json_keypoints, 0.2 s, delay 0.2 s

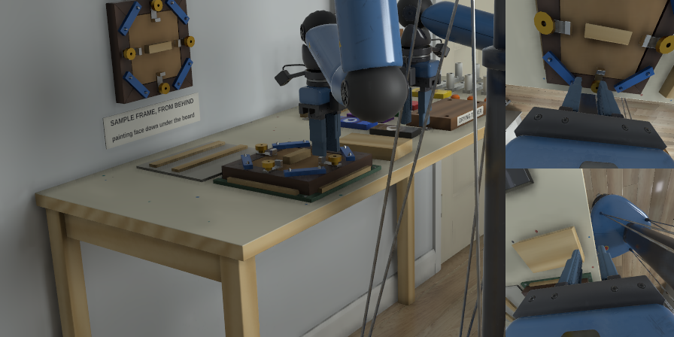R 239 -140 85, 0 0 -100, -99 -17 0, 32. L 251 113 76, 0 0 -100, 12 -99 0, 31. Base. Camera -863 1221 500, 74 -61 -28, -65 -76 -6
{"right": {"points": [239.4, -139.6, 205.1, 265.1, -135.5, 85.1, 213.8, -144.2, 85.1]}, "left": {"points": [251.7, 113.5, 196.3, 254.6, 88.0, 76.3, 248.3, 138.8, 76.3]}, "base": [0.0, 0.0, 0.000]}

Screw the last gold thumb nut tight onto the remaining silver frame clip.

{"right": {"points": [239.5, -139.6, 205.4, 265.2, -135.4, 85.4, 213.9, -144.2, 85.4]}, "left": {"points": [284.0, 208.6, 201.7, 293.9, 185.4, 81.7, 273.5, 232.3, 81.8]}}
